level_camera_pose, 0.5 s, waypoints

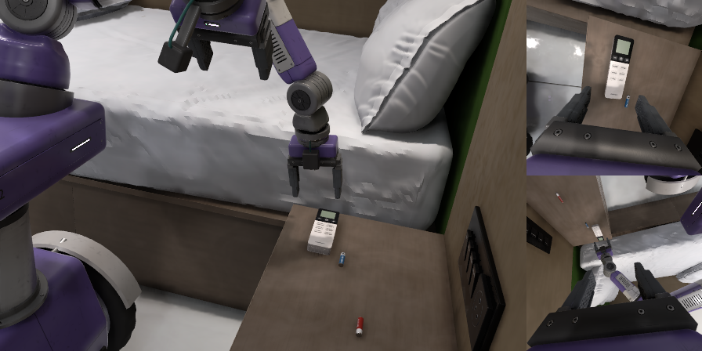R -22 158 654, 18 71 68, -97 0 26, 70. L 161 496 979, 20 97 10, 95 -18 -24, 80. Camera 626, 4 43 90, 100 -9 0
R495539414518571568403500526070 L540624495520597510595482476080

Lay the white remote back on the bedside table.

done
